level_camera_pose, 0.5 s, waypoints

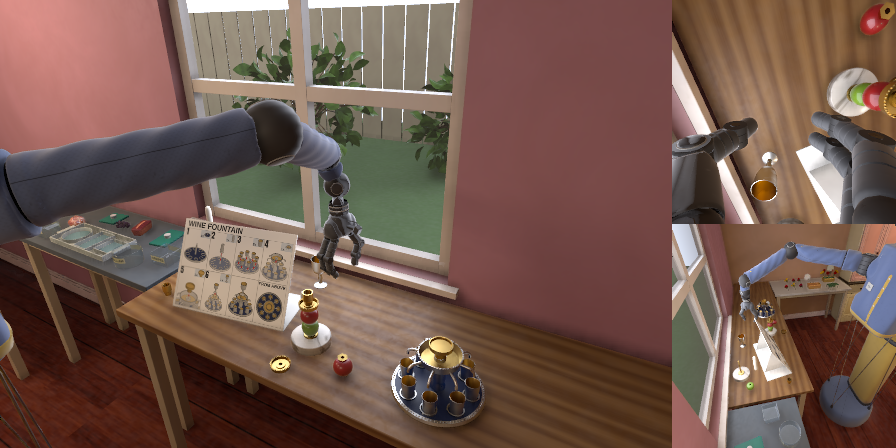R -3 724 1179, 4 100 -5, -77 0 -64, 70, tips 0 -47 176, 15 45 178, -15 45 178. Base. Camera 898, -2 44 90, 100 4 0
R499681545504600495423500436070t500500500i500500500m500500500 B500500500

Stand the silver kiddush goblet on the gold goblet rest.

R490680564518598496480500402070i500501500m500501500
